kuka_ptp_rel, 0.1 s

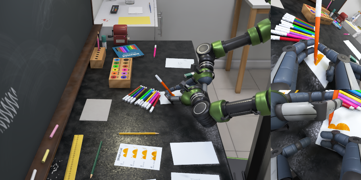R joints -2 -34 99 72 -81 12, 268 -30 15, 52 60 -61, 64 -74 -19, 20, tips 0 -19 129, 12 18 131, -12 17 130. L joints -23 -26 84 113 -60 -8, 343 -25 45, 73 -61 -30, -48 -78 40, 3, tips 0 11 144, 12 -10 146, -12 -8 146. Torso joints 657. Base. Camera 326 1044 734, 13 -83 -54, -99 -14 -2

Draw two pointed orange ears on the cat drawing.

R: GRIP(21.5)
L: GRIP(0.0)
